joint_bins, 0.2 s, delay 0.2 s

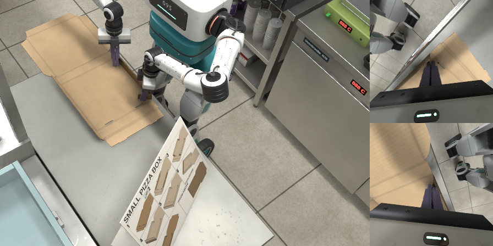R joints 100 44 -113 139 -104 68 -135, 307 -122 892, 10 12 -99, -78 62 0, 2. L joints 103 33 -114 130 81 -65 -127, 338 88 891, 10 -10 -99, 70 72 0, 2. Torso joints 373. Base. Camera 1094 879 2417, -44 -32 -84, -71 70 10

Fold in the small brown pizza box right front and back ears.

128 128 130 129 127 141 204 90 129 124 129 129 127 115 202 99 128 128 128 128
